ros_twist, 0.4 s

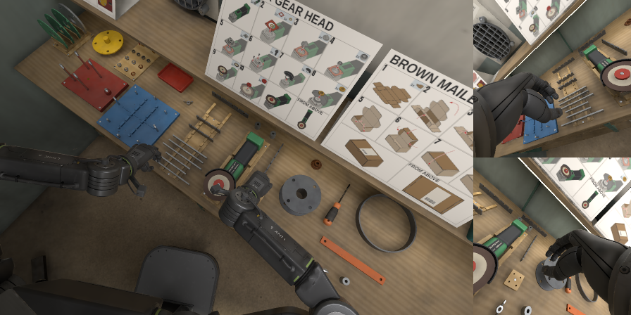R 470 -309 252, 8 -4 -100, 89 -45 9, 17, tips 13 25 104, 20 54 106, 5 54 105, -8 34 56, -18 32 50. L 471 3 288, 4 -1 -100, -97 23 -4, 17, tips 13 -25 104, 20 -54 106, 5 -54 105, -8 -34 56, -18 -33 50. Base. Camera 273 -275 1013, 34 5 -94, 18 -98 2

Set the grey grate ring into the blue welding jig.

right_twist: {linear: {x: -0.001, y: 0.010, z: 0.003}, angular: {x: -0.01, y: 0.00, z: 0.00}}
right_gripper: {position: 0.017}
right_thumb: {thumb_x: 0.000, thumb_y: 0.000, thumb_z: 0.000}
right_index: {index_x: 0.000, index_y: 0.000, index_z: 0.000}
right_middle: {middle_x: 0.000, middle_y: 0.000, middle_z: 0.000}
right_ring: {ring_x: 0.000, ring_y: 0.000, ring_z: 0.000}
right_little: {little_x: 0.000, little_y: 0.000, little_z: 0.000}
left_twist: {linear: {x: -0.001, y: 0.010, z: 0.000}, angular: {x: -0.01, y: 0.00, z: 0.00}}
left_gripper: {position: 0.017}
left_thumb: {thumb_x: 0.000, thumb_y: 0.000, thumb_z: 0.000}
left_index: {index_x: 0.000, index_y: 0.000, index_z: 0.000}
left_middle: {middle_x: 0.000, middle_y: 0.000, middle_z: 0.000}
left_ring: {ring_x: 0.000, ring_y: 0.000, ring_z: 0.000}
left_little: {little_x: 0.000, little_y: 0.000, little_z: 0.000}
cmd_vel: {linear: {x: 0.012, y: -0.037}, angular: {z: -0.051}}
